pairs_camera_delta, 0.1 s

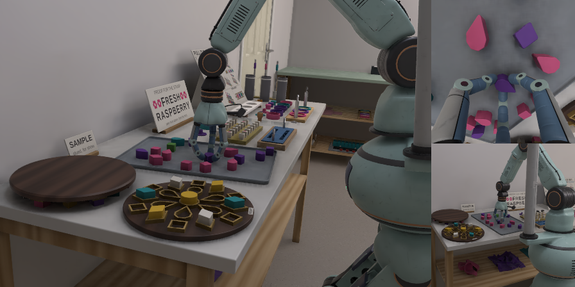R -18 30 1137, -5 96 27, -15 26 -95, 23, tips 0 -20 147, 16 9 147, -16 9 146. Base. Camera 365, 5 -96 -27

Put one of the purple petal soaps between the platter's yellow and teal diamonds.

position x=+0 y=+0 z=+0 grip=-15 thumb thumb_x=+0 thumb_y=+5 thumb_z=-1 index index_x=-7 index_y=-4 index_z=-3 middle middle_x=+7 middle_y=-3 middle_z=-4 | base forward=+0 left=+0 turn_left=+0.0
